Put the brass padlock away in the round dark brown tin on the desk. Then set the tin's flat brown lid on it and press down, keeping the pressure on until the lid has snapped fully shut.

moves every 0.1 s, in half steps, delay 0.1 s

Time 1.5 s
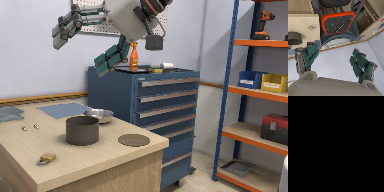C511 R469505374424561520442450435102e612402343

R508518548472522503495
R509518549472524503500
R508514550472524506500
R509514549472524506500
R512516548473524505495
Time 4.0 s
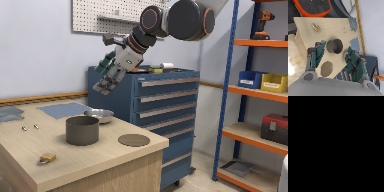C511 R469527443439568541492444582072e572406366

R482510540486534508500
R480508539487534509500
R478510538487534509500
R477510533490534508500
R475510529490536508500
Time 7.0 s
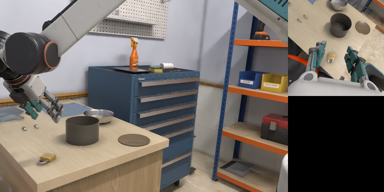C511 R427555434518575563596500473068e514447368

hold
hold
hold
R504494500
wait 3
R502500501
R503514499e494524501
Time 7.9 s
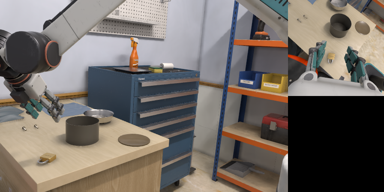C511 R427555435518575563596500473068e514447368

R503530499e497540501
R502542501e494550501
R502544501e492550502
R503538499e494546501
R503532499e497544501
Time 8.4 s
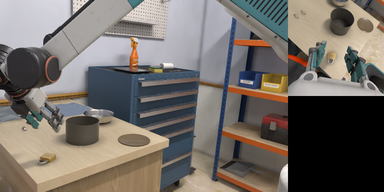C511 R427564435518575563596500473068e513455368

R503534499e497546501
R503536499e496546502
R503534499e497546501
R503526499e500542500
R502510501e500528500
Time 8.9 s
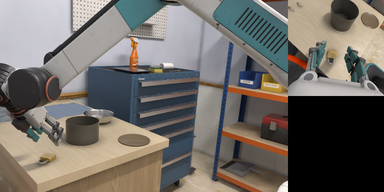C511 R427575435518575563596500473068e513466368

hold
hold
hold
R503500499
R503500499500500500496
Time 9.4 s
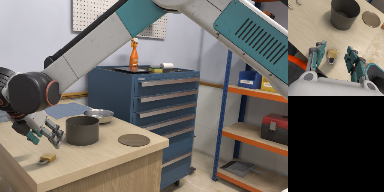C511 R427577435518575563596500473068e514469368

R502510504
R501524506
R499532509
R499534509
R502532508502502501500
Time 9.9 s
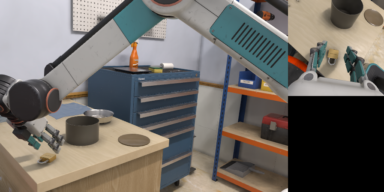C511 R427582436518575563596500473064e512472369

R503528507
R502516504
R502504501
hold
R503496499500500500465
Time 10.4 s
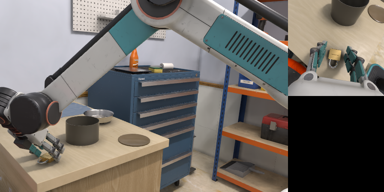C511 R427588437519575564596500472064e510477370

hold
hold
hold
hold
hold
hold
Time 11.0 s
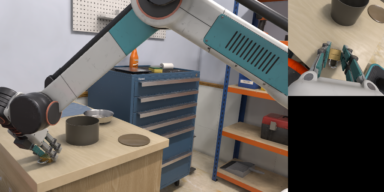C511 R427588437519575564596500472039e509477370

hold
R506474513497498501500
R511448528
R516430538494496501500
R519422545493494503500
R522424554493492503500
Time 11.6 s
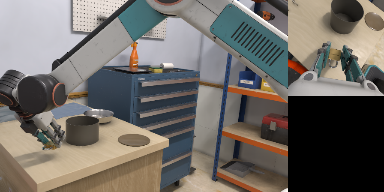C511 R429577444517577562597500474039e514470372

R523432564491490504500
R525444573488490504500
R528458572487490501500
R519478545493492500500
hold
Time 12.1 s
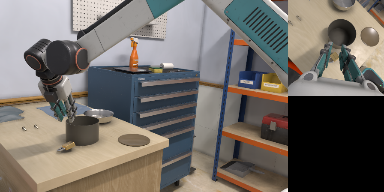C511 R435563462510584554599499483029e526460380

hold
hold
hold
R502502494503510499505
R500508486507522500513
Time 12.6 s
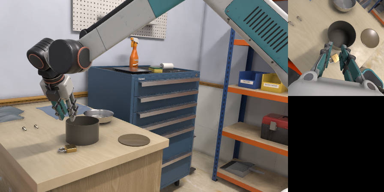C511 R435563462510583554598499483029e526459380

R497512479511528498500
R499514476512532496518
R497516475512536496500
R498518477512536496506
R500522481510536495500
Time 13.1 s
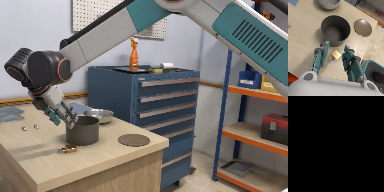C511 R434568455531576557587500451057e516471378

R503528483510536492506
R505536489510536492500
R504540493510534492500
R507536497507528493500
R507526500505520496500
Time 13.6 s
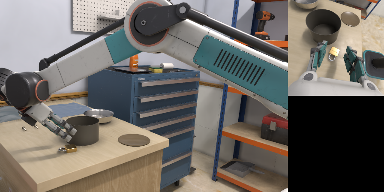C511 R434577453553569550569500428063e507489380

R506512502504510498500
R503502499
hold
hold
R507512507
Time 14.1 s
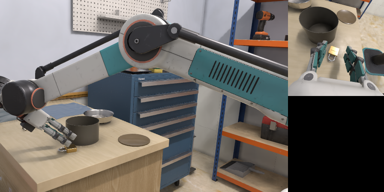C511 R435580453557566548564500423063e504497381

R514528511497500501500
R516532512
R514526511
R510514506
hold
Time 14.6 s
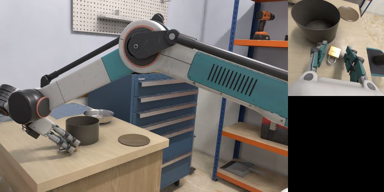C511 R438588455557567547564500423063e504499383

hold
R502496501500500500465
hold
hold
hold
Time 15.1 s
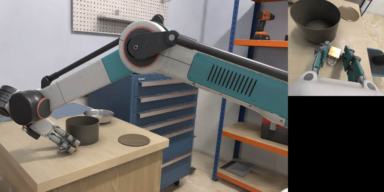C511 R438588455557567547564499423041e504500384

hold
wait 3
R501464498498498503500
R501430498497494505500
R504406500496492507500
R505396508492490509500
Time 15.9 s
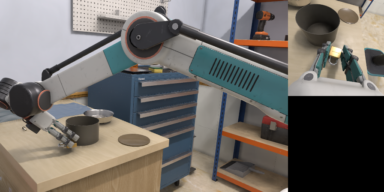C511 R437581455555569548566500425040e506493383

R507404526488486511500
R512420548483480515500
R518452568482476517500
R522482580479476518500
R521500587478476517500
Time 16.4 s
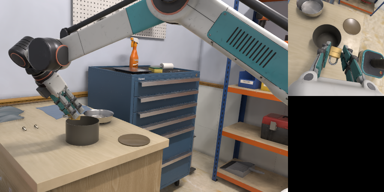C511 R440559467536582544578499438040e521470387

R521506587479476515500
R519506571483480513500
R515504552486484510500
R509500527
R505498508499498502500
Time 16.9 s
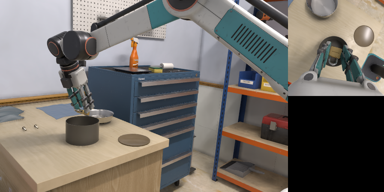C511 R444561485520592535588499452040e527469396

hold
hold
R504520500
R504546500
R502566501
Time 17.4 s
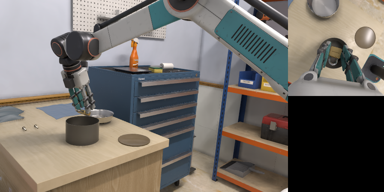C511 R444563486519592534588500453040e527470397

R501574498500500500508
R501564498
R503546499
R503532499499500502500
R503524499
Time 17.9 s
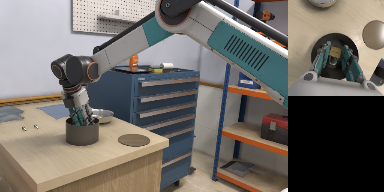C511 R444582486519592535588500453041e523478399

R503520499
R503520499500500500511
hold
hold
R503496499
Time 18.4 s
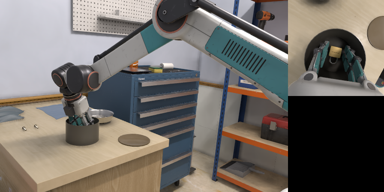C511 R444587486518592534588500453052e522481400

hold
R502498501
hold
hold
hold
R503464499
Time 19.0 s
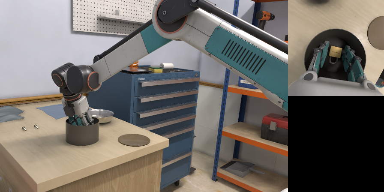C511 R444588486518592534588500453052e522481400

R501430498
R503408499
R506402502502498501493
R525416502507494504500
R546440503512490510482
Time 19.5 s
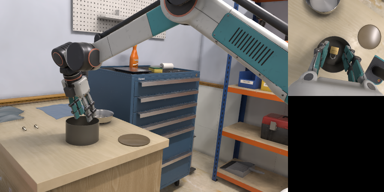C511 R445567486517592536589501454050e526472397

R565474506517486518500
R574504507518484523490
R575518505516482527500
R571518504512482529490
R569516503508482529500
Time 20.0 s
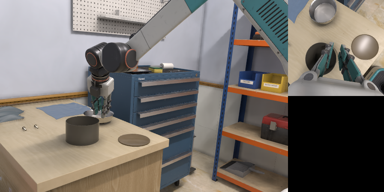C511 R465566488489585551591529471014e546449391

R567516502502482530495
R563518502499482532500
R557520503495482530492
R551524502492482528500
R547528501487480527500
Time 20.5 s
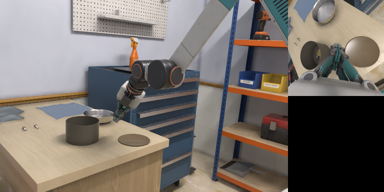C511 R481572488457578545583554486000e559444395

R544532502483480527500
R539534501480480525500
R533538500479480522500
R532538499478480519500
R525532497479484515500
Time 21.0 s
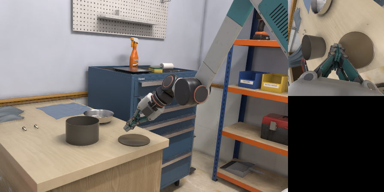C511 R491581489434571525571569490000e564450407

R518524497485488509500
R508512498491492504500
hold
hold
hold
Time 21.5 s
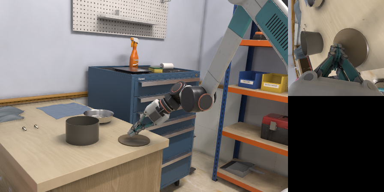C511 R494586489428569512568573488000e567457416

hold
hold
R499498497
hold
R499498497
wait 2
R503512499
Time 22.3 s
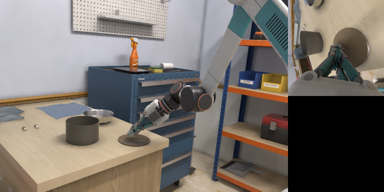C511 R494586488429569512568572488000e567457416

R503526499
R503526499
R503516499
R511504509
R524502522
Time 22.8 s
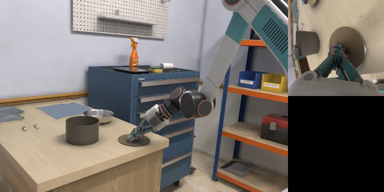C511 R494591489428568512567573488000e566460419

R534502533
R540502537
R544502539
R544502542
R543502544501502498500
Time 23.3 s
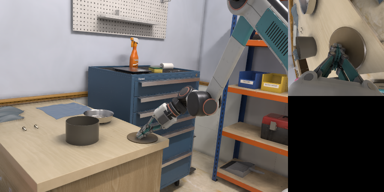C511 R505591499428568512567573488000e572463423

R541502540
R535502534
R530502528
R516502515
R507502504
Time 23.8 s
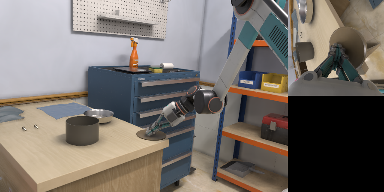C511 R513591507428568512567573488000e576465426

hold
hold
R506492502502498508510
R513480501504496517511
R525474502504496524500
R536474504505494529516
